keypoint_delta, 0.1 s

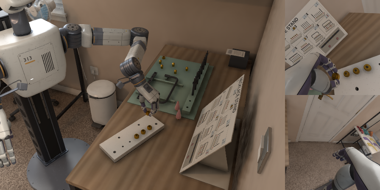R -437 656 547, -1 100 0, 39 0 -92, 96, tips 15 -12 123, 21 106 124, 4 106 125, -13 107 122, -28 104 102. L 24 784 862, 0 100 0, -83 1 56, 15, tips 15 -29 125, 24 -60 126, 6 -58 126, -10 -41 61, -21 -40 55. Base. Camera 897, 0 62 78, 100 1 0

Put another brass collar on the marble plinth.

R500500500500499500500499500 L460497451512500492488500508t501493499i500503499m500503499r500500500l500500500 B500500500
